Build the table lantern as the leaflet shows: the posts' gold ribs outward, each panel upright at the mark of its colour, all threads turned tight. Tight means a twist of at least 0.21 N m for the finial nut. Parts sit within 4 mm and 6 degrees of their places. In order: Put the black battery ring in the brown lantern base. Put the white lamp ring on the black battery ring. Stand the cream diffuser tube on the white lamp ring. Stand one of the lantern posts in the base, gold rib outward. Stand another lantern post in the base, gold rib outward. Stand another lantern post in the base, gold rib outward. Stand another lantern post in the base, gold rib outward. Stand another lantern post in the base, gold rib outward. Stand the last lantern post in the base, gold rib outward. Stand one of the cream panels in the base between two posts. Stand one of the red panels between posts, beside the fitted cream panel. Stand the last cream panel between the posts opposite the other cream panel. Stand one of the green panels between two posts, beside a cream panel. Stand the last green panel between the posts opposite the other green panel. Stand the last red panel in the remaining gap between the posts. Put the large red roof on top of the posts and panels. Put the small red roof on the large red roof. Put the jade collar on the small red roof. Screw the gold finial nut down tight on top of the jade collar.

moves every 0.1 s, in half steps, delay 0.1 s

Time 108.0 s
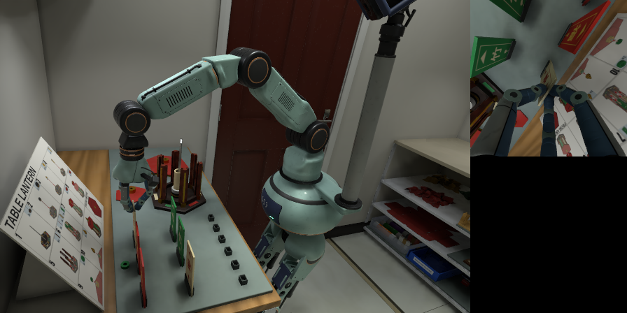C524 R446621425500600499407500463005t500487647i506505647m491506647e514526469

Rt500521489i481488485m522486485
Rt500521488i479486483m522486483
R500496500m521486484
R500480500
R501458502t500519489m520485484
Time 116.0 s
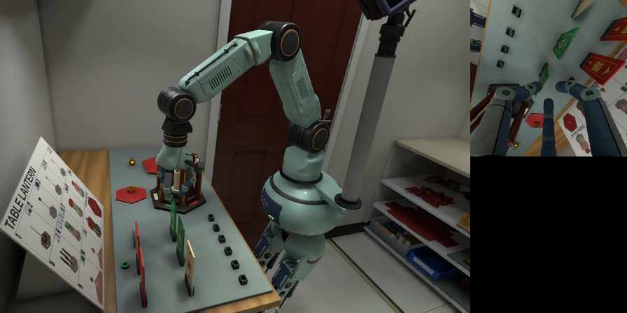C524 R471611427502600501407502463027t500479647i519511647m481511647e532506476

R445512409
R453510421
R460508436
R470506453
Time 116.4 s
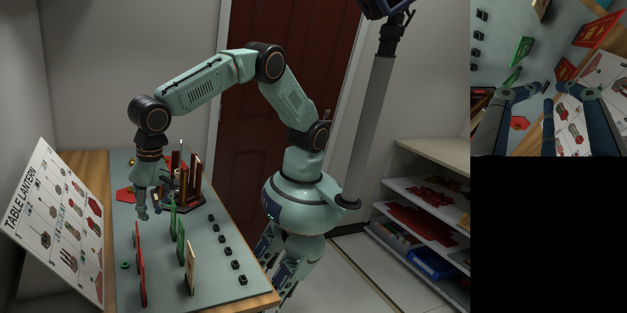C524 R460613408501600501407501462027t500479647i519511647m481511647e523521463

R481504469
R487502480
R492502486498500501500
hold
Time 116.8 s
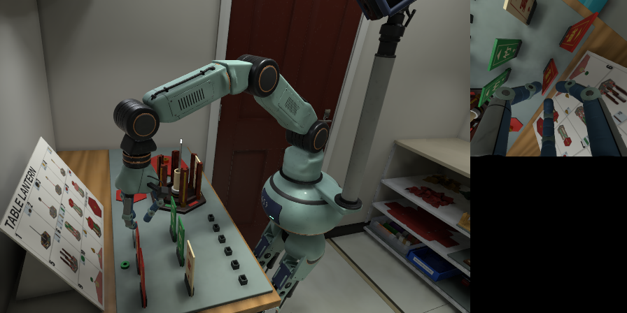C524 R456614402501600501407501462027t500479647i519511647m481511647e519529458

R499502498
hold
R500500500
R500502500
R498514501
R498526501
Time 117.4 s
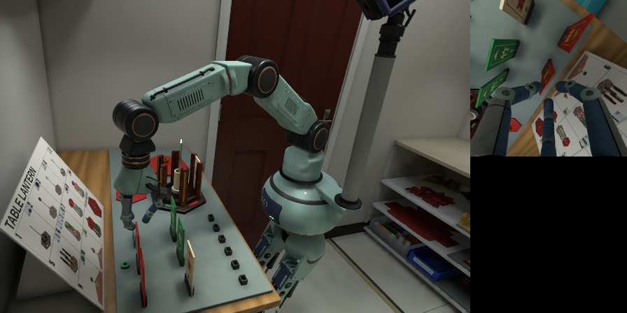C524 R456614401500600500407500462027t500479647i519511647m481511647e518530458

R498528501
R499524503
R499516503
R500512500
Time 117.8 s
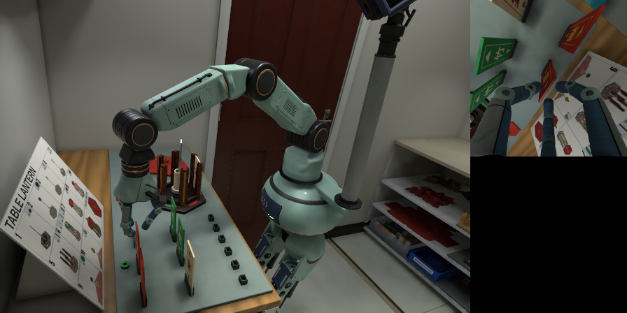C524 R456620402500600500407500462027t500479647i519511647m481511647e517531457

hold
R500502500
hold
hold
Rt500505500i495497500m505497500
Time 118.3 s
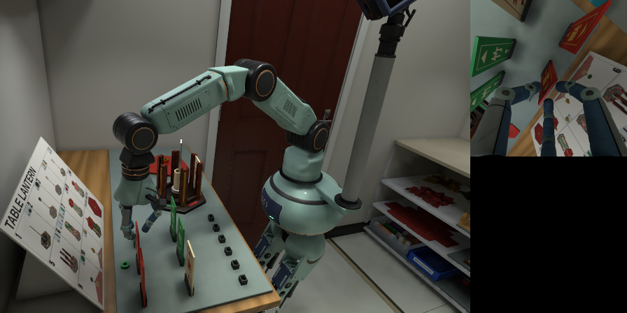C524 R456621402500600500407500462027t500479647i519511647m481511647e517532457

hold
Rt500505500i495497500m505497500
Rt500505500i495497500m505497500
Rt500505500i495497500m505497500
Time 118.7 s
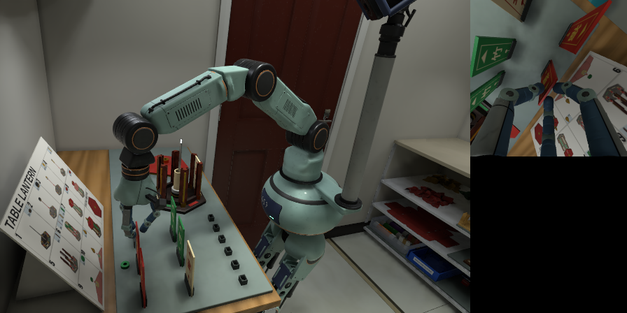C524 R456621402500600500407500462016t500484647i514508647m486508647e517532457

Rt500505500i495497500m505497500
Rt500505500i494497500m505497500
Rt500500499i494496499m501499499
Rt500502499i497498498m503498498
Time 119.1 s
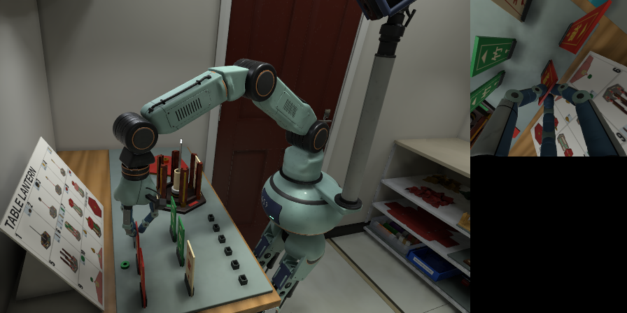C524 R456621402500600500407500462006t500489648i509506648m491506648e517532457

Rt500510495i490493493m511493493
Rt500517492i483489487m519489488
Rt500521488i478486482m523486483
R500496500m521486484
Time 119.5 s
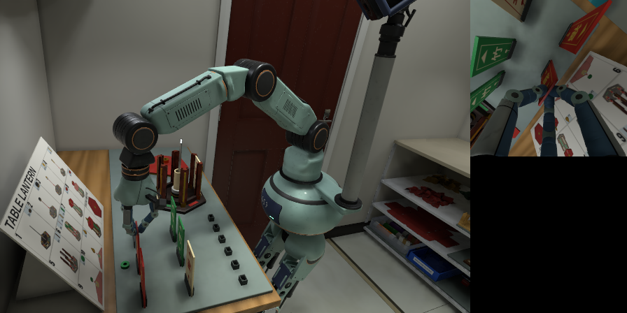C524 R456621402500600500407500462001t500490646i506505646m494505646e517532457

R500480500
R501458502
R504432514500504500500i479486483
R509414530500512500500
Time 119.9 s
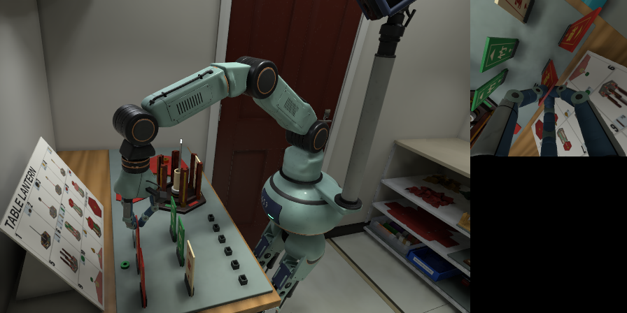C524 R456615402500600500407500463000t500490646i505505646m495505645e518530458

R517416553500520500500
R524424572500528500500
R527426580500530500500
R526428583502532499500
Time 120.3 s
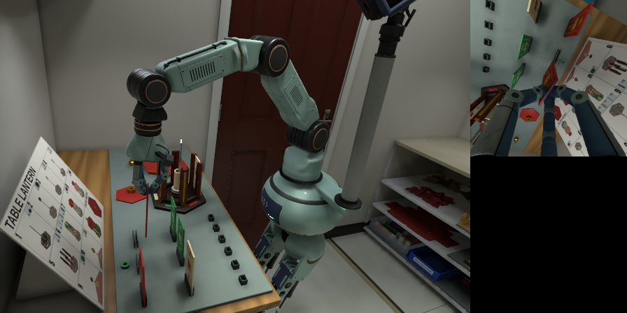C524 R460597415499600499402499479000t500490646i506505646m495505645e525516467

R527430585502532499500
R526434587502532499500
R529444591501534497500
R531456594501538497500i480485484m519486485
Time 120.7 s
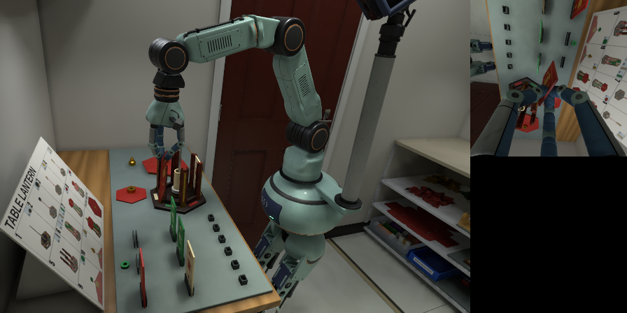C524 R466582434499600499400499504000t500490646i506505646m495505645e535503481

R532468600502540499500
R532482603502540499500
R532494603502540499500
R530504601502538499500
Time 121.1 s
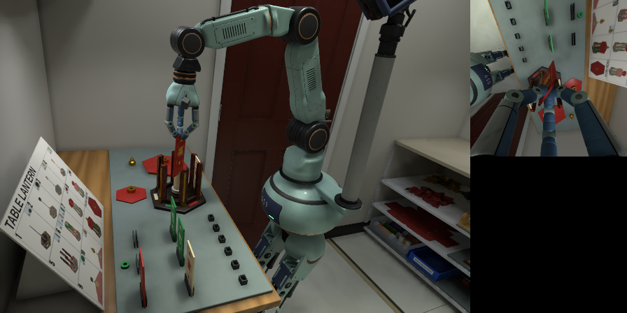C524 R473576456499600499406500534000t500490646i506504646m495504645e548494493

R528508593502536499500
R525510581502532499500
R517508558502522499500
R513504539502514499500
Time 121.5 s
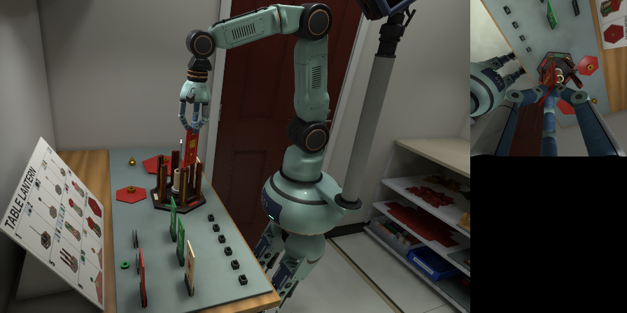C524 R479578476500600499417500556000t500490646i506504646m495504645e558490501

R508502524502510499500
R504502514502506499500t501520487i481485484m518485485
R501502509
hold
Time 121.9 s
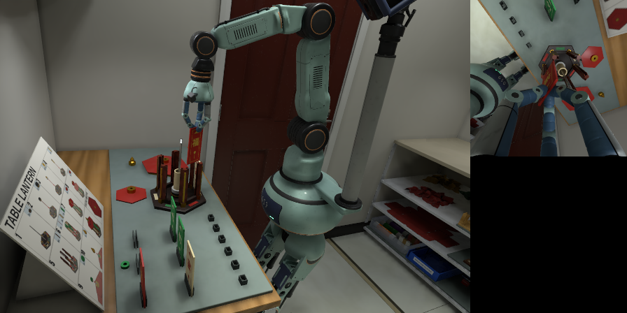C524 R481578481500600500421500562000t500490646i506504646m494504645e560489502

hold
hold
R500502500
R499506498
R497510499499500498500
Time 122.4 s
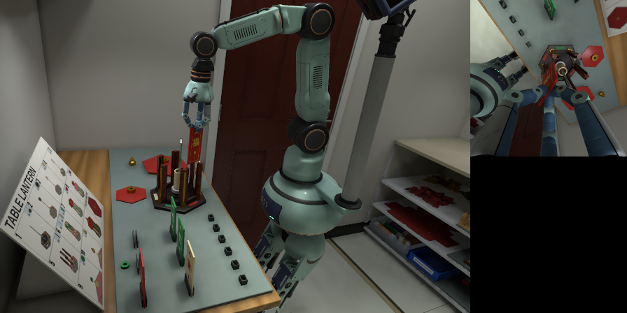C524 R480579481500600500421500562000t500490646i506504646m494504645e560489502

R497512499501502497500
R497512499
R499510498
R500510500
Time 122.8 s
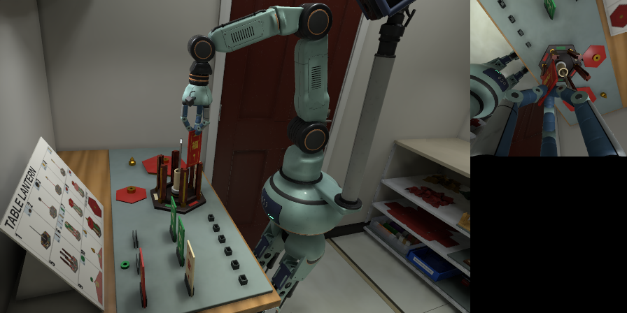C524 R480581481502600500422501562000t500490646i506504646m494504645e558490502

R500510500
R500512500
R500510500
hold
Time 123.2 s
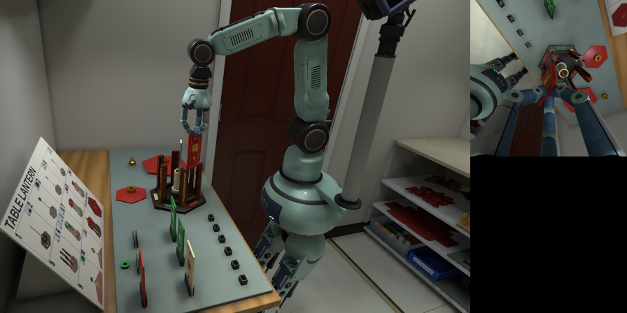C524 R480584481502600500422501562000t500490646i506504646m494504645e558490502

hold
R500504500t501521487i482485485
R500520500
R500536500
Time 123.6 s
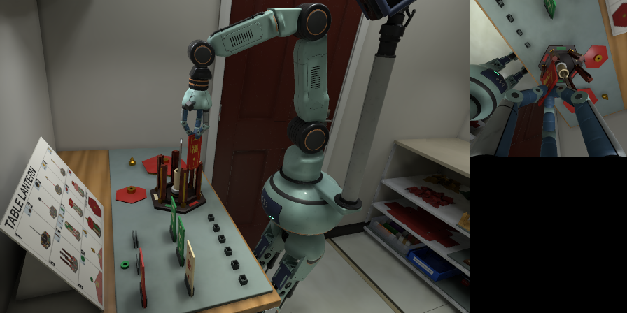C524 R480585481501600500422501562000t500490646i506504646m494504645e557490501

R500552500
R500562500
R500566500
R500564500t501521487m517485486
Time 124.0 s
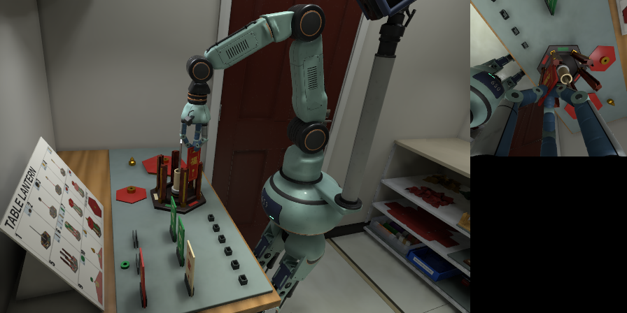C524 R480597481502600500422501562000t500490646i506504646m494504645e553491500

R501558502
R501550502
R500538500498500501500
R500528500t501521486
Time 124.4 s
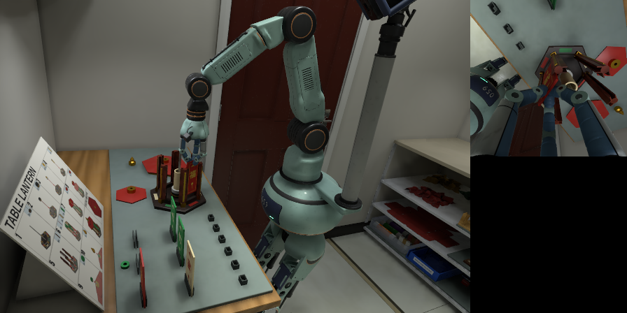C524 R480610481502600500422501562000t500490646i506504646m494504645e546494498

R500522500t501521486
R500514500t501521486
R502508499t501521486
R500502500t501521486
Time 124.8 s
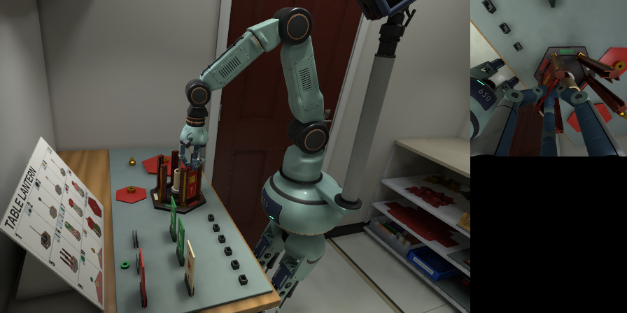C524 R480614481502600500422501562000t500490646i506504646m494504645e543495498

Rt501521486
Rt501521487
Rt501516491i486488490m513489491
Rt500506497i495496497m504496497
R500500500500498500500t500499500i501500500m499500500
Rt500497500i503501500m497501500
R500496500t500496500i504502500m496502500
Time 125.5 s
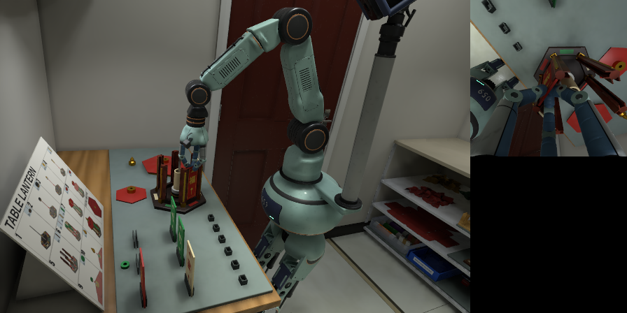C524 R480614481501600500421501562002t500489647i506505646m493505646e543495498

R500480500t500489499i511506500m490505500
R501464494m490505500
R507462465500490500500t500495500i508504500m492504501
R508472434500478500500
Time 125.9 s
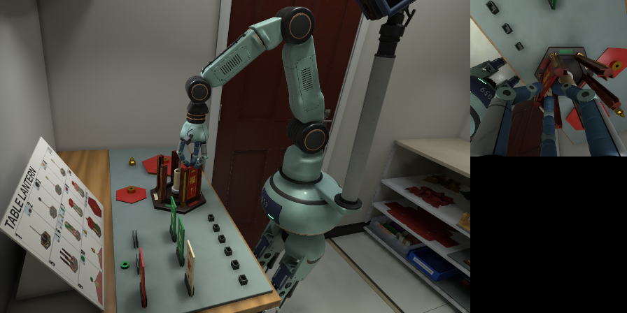C524 R480610480501600500421501561021t500479646i515509646m486509646e546494498

R509490409500470500500
R511504397499466498500
R511510394499466498500
R512510395498466501500
